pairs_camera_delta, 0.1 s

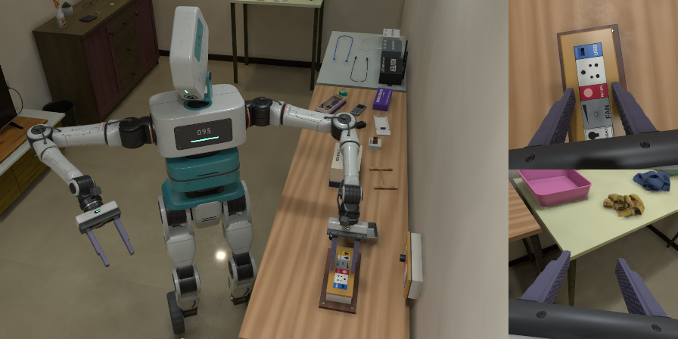R -413 265 1526, 51 82 -24, -80 36 -48, 70. L 299 332 1694, -7 97 25, -97 -12 19, 57. Base. Camera 1339, -2 -81 -59

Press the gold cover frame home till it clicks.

R: position x=+3 y=+2 z=-2 rotation rx=+0.2 ry=-0.2 rz=+0.2 | L: position x=+1 y=+1 z=+1 rotation rx=+2.7 ry=+0.2 rz=-0.3 | base forward=+0 left=+0 turn_left=+0.0
